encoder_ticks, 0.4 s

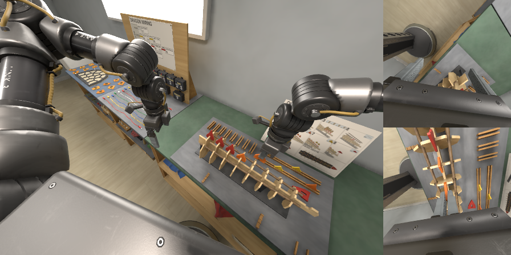R joints 109 21 -112 113 -70 11 -69, 475 -151 271, 0 0 -100, 94 -34 1, 5. L joints 121 40 -113 135 -72 15 101, 400 261 323, 0 0 -100, 99 16 0, 110. Torso joints 884. Base. Camera 123 28 729, 63 23 -74, 34 -94 0
3292,2288,776,3336,1255,2169,1259,5,3423,2508,763,3579,1227,2220,3197,110,884,0,0,2048

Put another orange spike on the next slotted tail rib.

3266,2278,772,3341,1263,2144,1273,0,3424,2510,764,3581,1227,2220,3198,110,884,0,0,2048
